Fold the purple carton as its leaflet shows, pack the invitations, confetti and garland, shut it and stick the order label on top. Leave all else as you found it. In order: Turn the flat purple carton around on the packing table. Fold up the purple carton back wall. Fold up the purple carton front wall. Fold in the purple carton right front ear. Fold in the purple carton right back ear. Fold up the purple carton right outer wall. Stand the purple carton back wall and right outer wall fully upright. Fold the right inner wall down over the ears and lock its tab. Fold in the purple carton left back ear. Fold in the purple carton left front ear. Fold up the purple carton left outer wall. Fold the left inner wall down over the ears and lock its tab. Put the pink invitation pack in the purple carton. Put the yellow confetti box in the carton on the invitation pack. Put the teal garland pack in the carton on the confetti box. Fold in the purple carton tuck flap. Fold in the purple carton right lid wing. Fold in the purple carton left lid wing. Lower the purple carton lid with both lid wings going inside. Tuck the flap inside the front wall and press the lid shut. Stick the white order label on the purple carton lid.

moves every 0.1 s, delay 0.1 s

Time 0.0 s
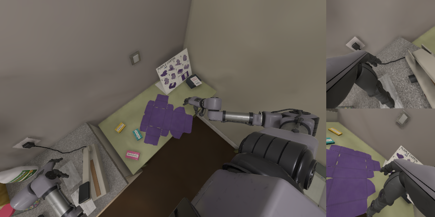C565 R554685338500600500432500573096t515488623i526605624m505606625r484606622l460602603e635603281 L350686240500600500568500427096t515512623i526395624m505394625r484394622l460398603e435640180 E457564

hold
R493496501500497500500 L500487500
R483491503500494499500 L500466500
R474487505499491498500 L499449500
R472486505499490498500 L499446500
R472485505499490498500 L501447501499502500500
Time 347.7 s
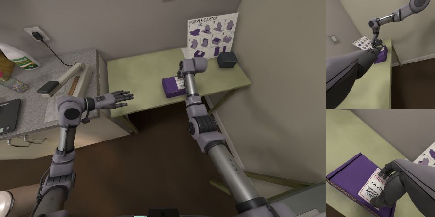C566 R536655371501599486468513594066t515506625i524587625m505588626r486587622l464587609e542611276 L441641311531595501423526441028t556397574i530357597m505350606r480355598l456378585e395633225 E500566

R509502470 Lm500497496
R508505473 Lm500496495
R506510479
R504511487
R502509495
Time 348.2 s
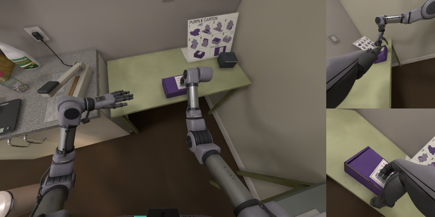C566 R540657357501599486468513594065t515506625i524587625m505587626r486587622l464587609e542626265 L441641311531595501423526441028t556397574i530357597m505350607r480355598l456378585e395633225 E500566

R500508500
R500508501
Rm500502500
hold
Rm500504501
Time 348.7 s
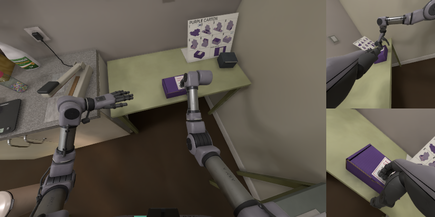C566 R541659356501599487468513594063t515506625i524586625m505584625r486587622l464587609e542627263 L441641312531595501423526442028t556397574i530357597m505350606r480355598l456378585e395633225 E500566

Rm500504501
R501501498m500505501
R501497498
R500493499m500505501
R500490501
Rm500499500
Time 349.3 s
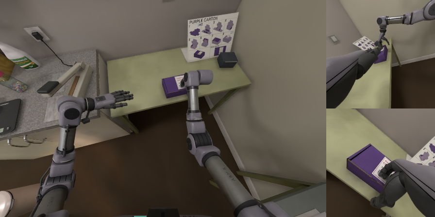C566 R541658356501599486468513594066t515506625i524587625m505589626r486587622l464587609e542627263 L441641311531595501423526441028t556397574i530357597m505350606r480355598l456378585e395633225 E500566

R500497500m500497500
hold
hold
R504482501502499501500
R509466501504498502500
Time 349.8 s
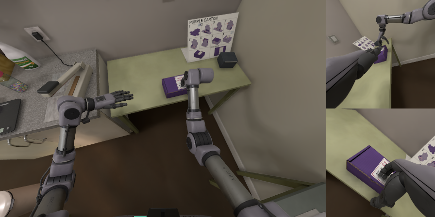C566 R541656356501599486468514594065t515506625i524587625m505587626r486587622l464587609e542626264 L441641311531595501423526441028t556397574i530357597m505350606r480355598l456378585e395633225 E500566

R519463502508496505500
R527473502511495507500
R531481501513494508500
R531485501514494508500
R531487501513493509500
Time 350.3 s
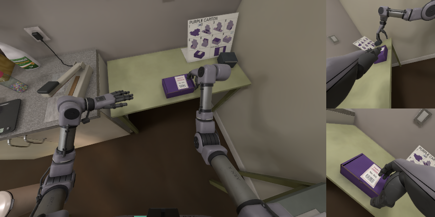C566 R551642357493600501461496592065t515506625i524587625m505587626r486587622l464587609e553628264 L441641311531595501423526441028t556397574i530357597m505350606r480355598l456378585e395633225 E500566

R531487501513493509500 Lm500501500
R531486502514494509500 Lm500497496
R528488501513495508500 Lm500496495
R518492501508497505500
R507498500
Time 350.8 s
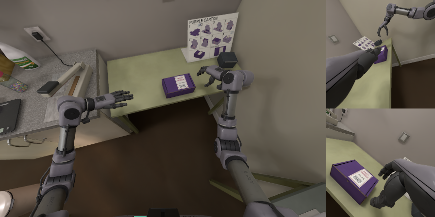C566 R565634359477595523454469583065t515506625i524587625m505587626r486587622l464587609e577632257 L441641311531595501423526441028t556397574i530357597m505351607r480355598l456378585e395633225 E500566

hold
hold
R500500500500500500500
hold
hold
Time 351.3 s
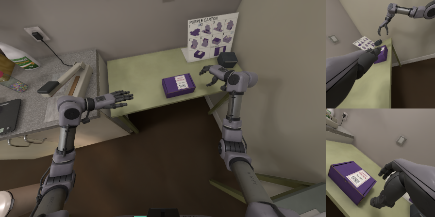C566 R567634359476594525454466582065t515506625i524587625m505587626r486587622l464587609e579631256 L441641311531595501423526441028t556397574i530357597m505350606r480355598l456378585e395633225 E500566

hold
hold
hold
hold
hold
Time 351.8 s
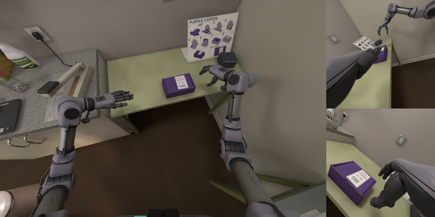C566 R567634359476594525454466582065t515506625i524587625m505587626r486587622l464587609e579631256 L441641311531595501423526441028t556397574i530357597m505350606r480355598l456378585e395633225 E500566

hold
hold
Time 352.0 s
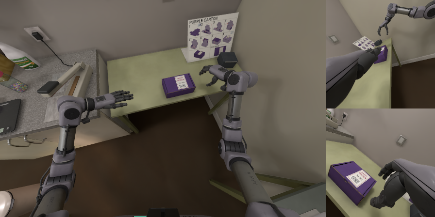C566 R567634359476594525454466582065t515506625i524587625m505587626r486587622l464587609e579631256 L441641311531595501423526441028t556397574i530357597m505350606r480355598l456378585e395633225 E500566

hold
hold
hold
hold
hold
hold
hold
hold
Lm500501500
Lm500497496
Lm500496495
done
